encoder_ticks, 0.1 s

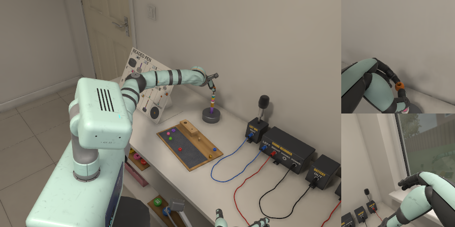R joints 0 130 36 137 -143 32 -29, 433 -111 438, 36 82 -44, 93 -30 21, 81, tips 13 -10 103, 18 89 104, 3 90 105. L joints -16 92 18 74 71 -60 121, 417 778 190, 57 7 -82, 12 -99 0, 5, tips 15 -25 90, 15 -50 92, 6 -37 56. Torso joints 223. Base. Camera 318 -456 981, -8 78 -62, 99 10 0
2048,3527,2455,3607,416,2409,1719,81,13,-10,103,18,89,104,3,90,105,1871,3092,2252,2890,2861,1370,3420,5,15,-25,90,15,-50,92,6,-37,56,223,0,0,2048

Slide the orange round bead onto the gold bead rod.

2047,3528,2456,3606,415,2408,1720,81,13,-10,103,18,89,104,3,90,105,1894,3076,2216,2890,2835,1388,3430,2,15,-27,89,16,-47,90,6,-37,57,223,0,0,2048
